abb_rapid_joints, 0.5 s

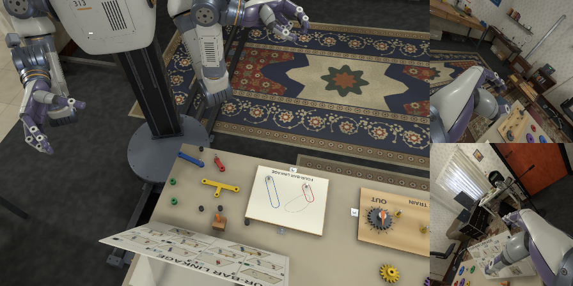R joints 31 1 -20 133 4 -83 96, 553 -35 431, 55 81 -21, 82 -57 -7, 96, tips 15 -12 123, 21 106 124, 4 106 125, -13 107 122, -28 104 102. L joints 37 12 15 138 -60 -104 81, 397 515 469, 71 62 -34, 66 -75 -1, 29, tips 15 -24 124, 23 -67 125, 6 -68 125, -10 -40 66, -21 -39 60. Torso joints 676. Base. Camera 1022 315 949, -58 -3 -82, 9 99 -10
T_ROB_R: MoveAbsJ [30.6,1.0,-19.9,132.6,3.6,-83.2,95.6], vmax, fine, tool0;
T_ROB_R: g_MoveTo 96.0;
T_ROB_R: Set_thumb [14.9,-12.0,123.1];
T_ROB_R: Set_index [21.1,105.6,124.2];
T_ROB_R: Set_middle [3.9,106.3,125.3];
T_ROB_R: Set_ring [-12.5,106.7,121.6];
T_ROB_R: Set_little [-28.2,104.4,102.2];
T_ROB_L: MoveAbsJ [36.7,12.3,14.7,137.6,-59.8,-104.0,81.4], vmax, fine, tool0;
T_ROB_L: g_MoveTo 28.8;
T_ROB_L: Set_thumb [15.2,-24.1,124.2];
T_ROB_L: Set_index [23.4,-67.3,125.5];
T_ROB_L: Set_middle [5.9,-68.5,125.2];
T_ROB_L: Set_ring [-9.8,-40.4,66.3];
T_ROB_L: Set_little [-21.3,-39.2,59.5];
Set_torso [676.2];
Set_base [0.0,0.0,0.0];

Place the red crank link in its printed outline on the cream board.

T_ROB_R: MoveAbsJ [30.5,1.0,-20.0,132.6,3.6,-83.1,95.6], vmax, fine, tool0;
T_ROB_L: MoveAbsJ [33.6,18.8,9.2,134.2,-41.1,-100.7,65.5], vmax, fine, tool0;
T_ROB_L: g_MoveTo 26.4;
T_ROB_L: Set_thumb [14.7,-25.6,124.1];
T_ROB_L: Set_index [23.9,-67.5,125.6];
T_ROB_L: Set_middle [6.0,-67.5,125.4];
T_ROB_L: Set_ring [-9.8,-40.4,66.0];
T_ROB_L: Set_little [-21.4,-39.2,59.3];
